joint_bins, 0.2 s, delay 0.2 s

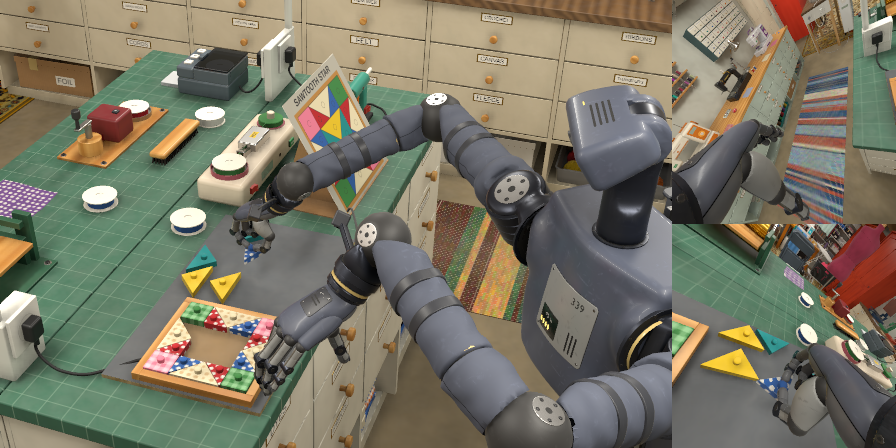R joints 59 95 -74 100 53 -61 76, 435 -628 928, 0 0 -100, 55 -83 0, 2, tips 18 34 106, 19 58 108, 7 43 64, -10 42 58, -22 41 52. L joints 106 17 -78 97 70 -98 76, 537 -7 1171, 0 0 -100, -100 0 0, 96, tips 15 12 123, 21 -106 124, 4 -106 125, -13 -107 122, -28 -104 102. Torso joints 693. Camera 851 926 2064, -30 -78 -56, -94 35 1

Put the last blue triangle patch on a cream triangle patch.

132 103 134 119 126 123 109 0 128 128 128 128 128 128 128 128 128 128 128 128 128 128 128 128 128 128 128 128 128 128 255 128 128 128 128 128 128 128 128 128 128 128 128 128 128 128 128
